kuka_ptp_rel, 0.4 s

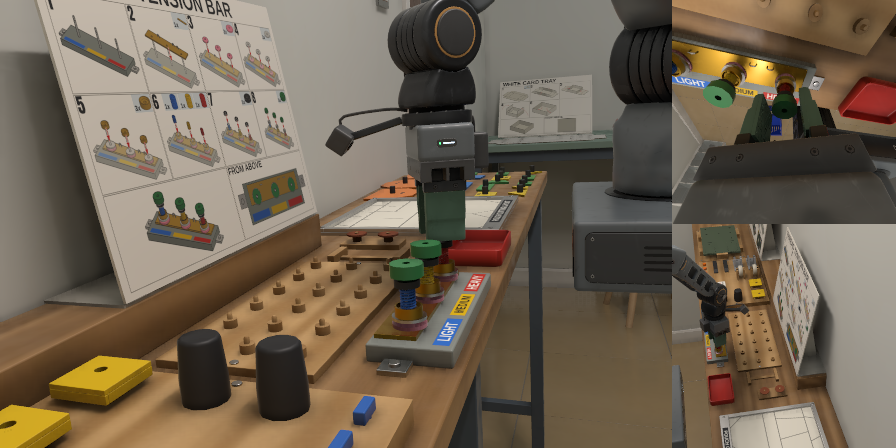R joints -48 19 123 2 36 -155, 309 280 70, 0 3 -100, 37 -93 -3, 36. Torso joints 483. Camera 182 906 202, 36 -91 -19, -93 -35 -8

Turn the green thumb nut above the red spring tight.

PTP_REL {A1 -0.02, A2 0.09, A3 -0.09, A4 0.04, A5 0.09, A6 -1.50}
GRIP(25.0)
